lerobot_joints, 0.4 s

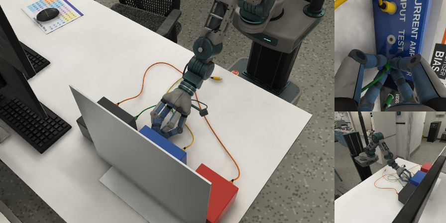R joints -11 7 41 113 1 -37 46, 814 77 50, 90 6 -44, 36 -68 64, 17, tips 0 -22 156, 13 0 157, 0 13 157, -21 0 156. Torso joints 539. Camera 1213 536 994, -41 -42 -81, -68 73 -4
{"j1.pos": -11.4, "j2.pos": 6.7, "j3.pos": 40.8, "j4.pos": 112.6, "j5.pos": 1.1, "j6.pos": -37.3, "j7.pos": 46.1, "grip.pos": 10, "thumb_x.pos": 0.0, "thumb_y.pos": -22.5, "thumb_z.pos": 155.9, "index_x.pos": 13.2, "index_y.pos": 0.0, "index_z.pos": 157.4, "middle_x.pos": 0.0, "middle_y.pos": 13.3, "middle_z.pos": 157.3, "ring_x.pos": -21.0, "ring_y.pos": 0.0, "ring_z.pos": 156.3, "t1.pos": 539.0}

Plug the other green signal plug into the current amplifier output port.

{"j1.pos": -9.5, "j2.pos": 5.6, "j3.pos": 28.3, "j4.pos": 127.1, "j5.pos": -1.9, "j6.pos": -39.1, "j7.pos": 42.5, "grip.pos": 15, "thumb_x.pos": 0.0, "thumb_y.pos": -20.8, "thumb_z.pos": 156.9, "index_x.pos": 22.1, "index_y.pos": 0.0, "index_z.pos": 157.6, "middle_x.pos": 0.0, "middle_y.pos": 21.2, "middle_z.pos": 157.3, "ring_x.pos": -21.0, "ring_y.pos": 0.0, "ring_z.pos": 157.3, "t1.pos": 539.1}
